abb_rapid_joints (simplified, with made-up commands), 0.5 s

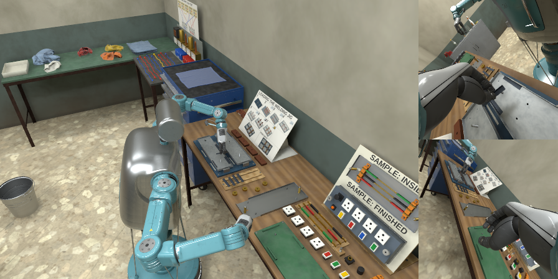R joints 100 106 -74 105 137 -72 -58, 391 -437 192, 15 21 -97, 55 79 26, 22, tips 15 29 124, 22 65 125, 4 65 125. L joints 103 73 -92 116 124 -62 -58, 423 229 89, 1 -10 -99, 2 99 -10, 0, tips 15 -41 124, 21 -53 125, 4 -53 125. Torso joints 203. Base. Camera 173 -1203 1198, 10 81 -57, 99 -15 -4
T_ROB_R: MoveAbsJ [100.0,105.7,-73.9,104.5,137.3,-72.4,-57.9], v10, fine, tool0;
T_ROB_R: g_MoveTo 21.7;
T_ROB_R: Set_thumb [14.9,28.7,124.0];
T_ROB_R: Set_index [21.6,65.5,125.4];
T_ROB_R: Set_middle [4.1,65.2,125.4];
T_ROB_L: MoveAbsJ [103.2,73.0,-91.6,115.8,124.4,-61.9,-57.9], v10, fine, tool0;
T_ROB_L: g_MoveTo 0.0;
T_ROB_L: Set_thumb [14.8,-40.8,124.5];
T_ROB_L: Set_index [20.7,-53.3,124.7];
T_ROB_L: Set_middle [3.7,-53.3,125.1];
Set_torso [202.6];
Set_base [0.0,0.0,0.0];

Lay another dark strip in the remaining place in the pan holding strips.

T_ROB_R: MoveAbsJ [100.0,105.7,-73.7,104.6,137.3,-72.6,-57.7], v10, fine, tool0;
T_ROB_R: g_MoveTo 22.1;
T_ROB_R: Set_thumb [14.7,28.7,124.0];
T_ROB_R: Set_index [21.5,65.5,125.4];
T_ROB_R: Set_middle [4.0,65.4,125.4];
T_ROB_L: MoveAbsJ [100.6,67.0,-92.0,102.5,130.7,-104.3,-110.1], v300, fine, tool0;
T_ROB_L: Set_thumb [16.4,-55.1,119.1];
T_ROB_L: Set_index [20.6,-47.2,122.1];
T_ROB_L: Set_middle [4.1,-49.3,123.3];
Set_torso [201.4];
Set_base [0.0,0.1,0.0];
